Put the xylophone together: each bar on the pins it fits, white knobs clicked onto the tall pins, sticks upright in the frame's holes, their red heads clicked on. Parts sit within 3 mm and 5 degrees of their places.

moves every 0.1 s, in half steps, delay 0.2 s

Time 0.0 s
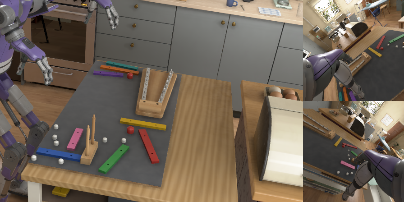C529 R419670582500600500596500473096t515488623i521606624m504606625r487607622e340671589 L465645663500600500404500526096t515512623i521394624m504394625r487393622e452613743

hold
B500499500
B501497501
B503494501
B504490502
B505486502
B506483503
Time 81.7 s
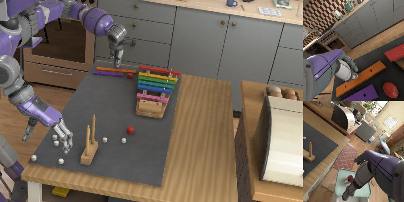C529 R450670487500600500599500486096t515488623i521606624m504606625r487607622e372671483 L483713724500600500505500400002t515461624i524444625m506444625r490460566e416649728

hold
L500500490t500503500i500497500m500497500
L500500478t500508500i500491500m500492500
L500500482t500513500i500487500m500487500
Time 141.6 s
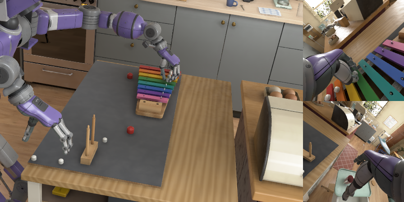C529 R450670487500600500599500486096t515488623i521606624m504606625r487607622e371671483 L542706685500600500406500534016t515469624i524438626m506438625r490458559e448654708

L498488502t500495500i500506500m500505500
L496488502i500506500m500505500
Lt500496500i500506500m500505500
Lt500496500i500506500m500503500
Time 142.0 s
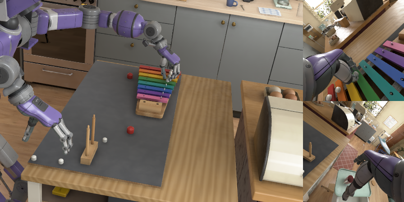C529 R450670487500600500599500486096t515488623i521606624m504606625r487607622e371671483 L542704685500600500406500534008t515465624i524443626m506442626r490460566e447653709

L500502500t500496500i499506499m500500499
L500506500t500496500m500500499
L498518502t500496500
L498528504t501493497i499504498m500505498r500500499
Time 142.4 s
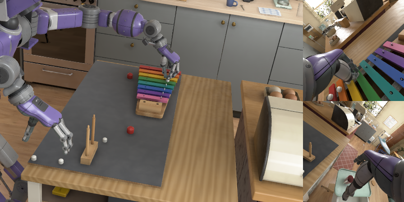C529 R450670487500600500599500486096t515488623i521606624m504606625r487607622e371671483 L542704685500600500406500534000t515461624i524449626m507443626r490459566e447653709

L498536504r500500498
L500542504t501495498
L498542504i499504499r500500498
hold
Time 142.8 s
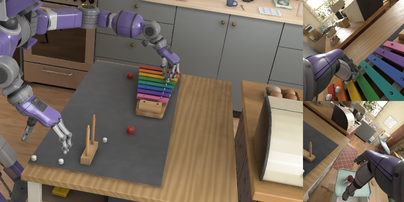C529 R450669487500600500599500486096t515488623i521606624m504606625r487607622e371671483 L542705685502600499406502534000t515460624i524449625m507443625r490459565e447654709

hold
L498508504504500506500
L494478498
L488466480e492478508
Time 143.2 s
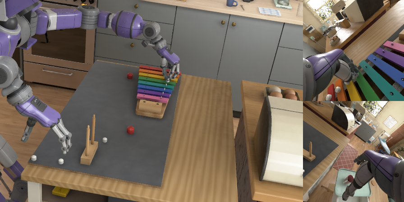C529 R450670487500600500599500486096t515488623i521606624m504606625r487607622e371671483 L542705685501600500406501534000t515460624i524449626m507442626r490459564e447654708

L476464458500498500500e488476512
L464480432500496500500t500501500i500498500m500497501
L456496412500494500500t500509501i501490501m500491501r500500502
L452504404t500515501i500486500m500487501
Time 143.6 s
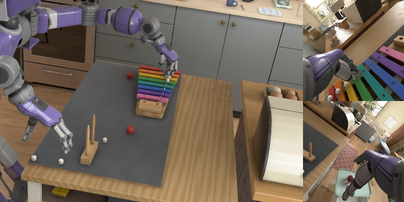C529 R450670487500600500599500486096t515488623i521606624m504606625r487607622e371671483 L536699674500600501405500532000t515459623i524448625m507445624r490459564e445650711

L452506402498496500500t500513501i500486500r500500502
L450506404498494500500t500508500
L450506404500494500500e518496484
L452508402500496502500e526494474
